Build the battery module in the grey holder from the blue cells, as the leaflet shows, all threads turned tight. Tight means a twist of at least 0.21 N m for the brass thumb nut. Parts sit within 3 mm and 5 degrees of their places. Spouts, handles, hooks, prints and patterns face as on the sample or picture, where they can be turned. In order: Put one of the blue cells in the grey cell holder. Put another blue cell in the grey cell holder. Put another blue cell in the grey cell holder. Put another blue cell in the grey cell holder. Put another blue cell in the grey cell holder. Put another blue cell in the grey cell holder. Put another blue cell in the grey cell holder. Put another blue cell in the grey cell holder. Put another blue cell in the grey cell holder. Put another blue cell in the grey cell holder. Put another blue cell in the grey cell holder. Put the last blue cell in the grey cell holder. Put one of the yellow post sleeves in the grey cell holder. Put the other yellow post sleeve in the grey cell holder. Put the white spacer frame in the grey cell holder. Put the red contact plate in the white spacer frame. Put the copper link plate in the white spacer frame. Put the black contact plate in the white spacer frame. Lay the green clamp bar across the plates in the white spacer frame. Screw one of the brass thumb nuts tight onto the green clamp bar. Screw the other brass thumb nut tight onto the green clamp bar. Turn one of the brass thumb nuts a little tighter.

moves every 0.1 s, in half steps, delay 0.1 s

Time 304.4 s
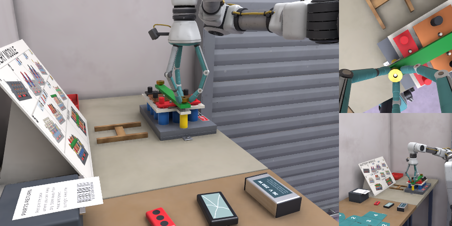C518 R510550441500600500575499566022t500483698i515508699m486510699e546498521

R500496500501646502500t500509497m512489495
R500496500499646503500t500511497i485492495m514488494
R500496500499646503500t500512497i483491494m516486493
R500496500500646500500t500513496i482490493m517485492
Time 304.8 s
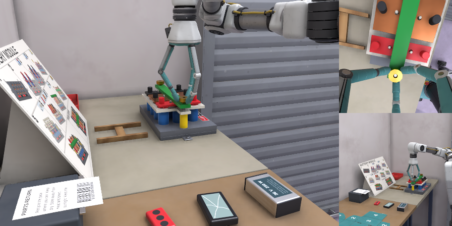C518 R510550441500600500600500499021t500483698i515509699m485510699e547498521

R502496499500646500500i482489493
R503496501500644500500e507494505
R503496501501644502500
R503496501501646502500
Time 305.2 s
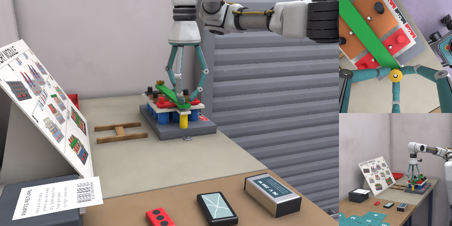C518 R510550441500600500558500418021t500484698i514509699m486510699e547498521

R503496501500646500500
R503496501500646500500
R503496501500646500500
R504496500501646502500m516484492
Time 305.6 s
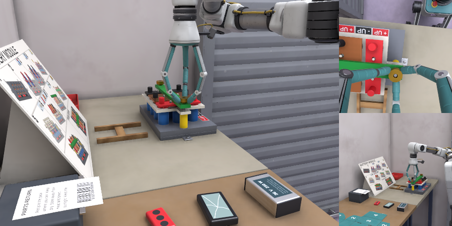C518 R510550441500600500477500403021t500484698i514509699m486510699e547497522

R504496500501646502500e507492505
R504496500500646500500
R504496500500646500500
R504496500500646500500
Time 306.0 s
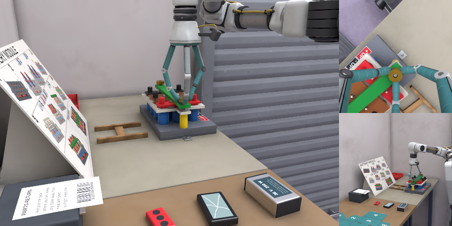C518 R510550441500600500412500452021t500483698i514509699m485509699e548496522

R504496500500644500500
R504496500500644500500
R504496498500646500500
R504496498500646500500
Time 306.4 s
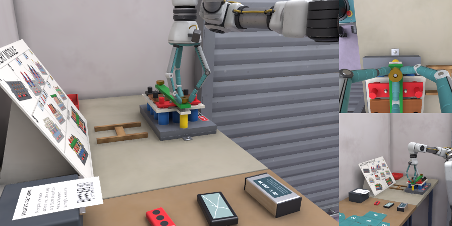C518 R510550441500600500406500533021t500483698i515509699m486509699e548496522

R505496497500646500500e504494503
R505496497500646500500
R503496496500638500500m516484493
R503496496500598500500
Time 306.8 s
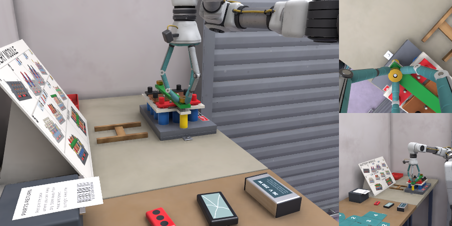C518 R510550441500600500463500593021t500483698i514509699m485509699e547496522

R503496496500554500500
hold
hold
hold
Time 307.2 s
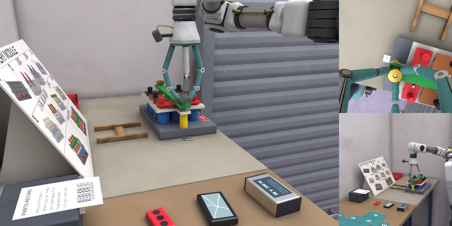C518 R510550441500600500495500600021t500483698i514509699m485508699e547496522

hold
R504496495501496502500t500507498i492494497m508492496
Rt500499500i500500501m500500501
R504496495500494500500i501500500m499500500
R504496498500488500500t500498500i501501500m499500500
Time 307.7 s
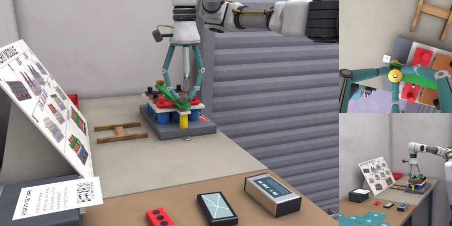C518 R510550441500600500495500600022t500483698i515509699m484509699e547496521

R504498498500450500500t500498500i501500499m498500499
R504498498500406500500t500497500i502500499m498501499
R504498498500374500500t500498500i502500499m498501500
R504498500500360500500
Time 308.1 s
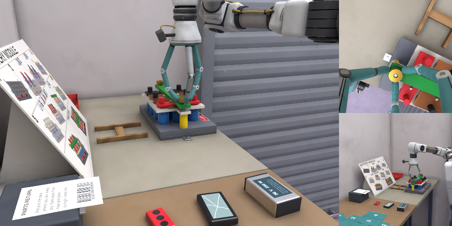C518 R510550440500600500471500596027t500480698i517511699m482510699e547496521

R504496500500356500500t500499501i503501501m498501501e506500503
R504496500502356499500t500498501m498501500
R503498501502356499500t500498501
R503498501500356500500t500498500i501501500m499501500
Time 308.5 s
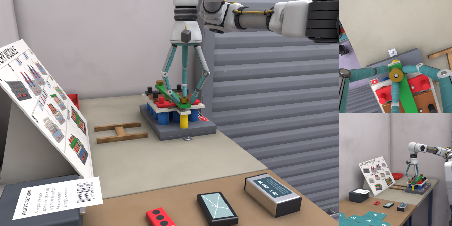C518 R510550441500600500410500544032t500478699i520512699m480511699e547496522

R503498501500356500500
R503496501500356500500t500499500e510498506
R502496499502354499500i501500500
R502496499502354499500
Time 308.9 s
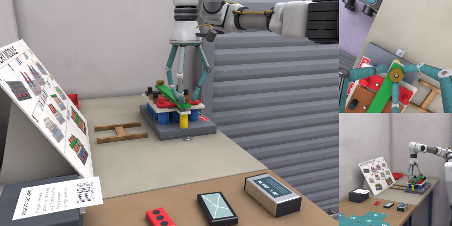C518 R510550441500600500407500463035t500476699i521512699m479512699e548497522

R502498499500354500500
R500500500500356500500
R500498500500356500500
R502498499502356499500
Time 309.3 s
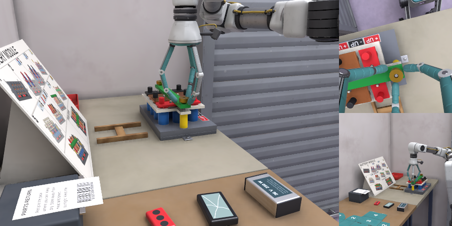C518 R510550441500600500466500406036t500476699i521512699m479512699e548497522

R501496497502356499500e502498504
R501496497500354500500
R501496497500354500500
R503496496500354500500
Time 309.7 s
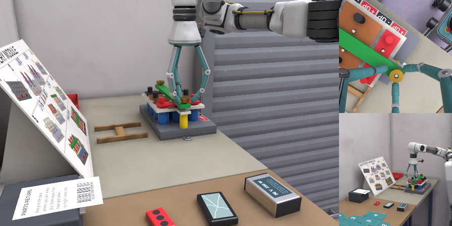C518 R510550441500600500547500412036t500476699i521512699m479512699e547497522

R503498496500356500500
R503498496500356500500
R503498496500356500500
R503498496500356500500e504498503
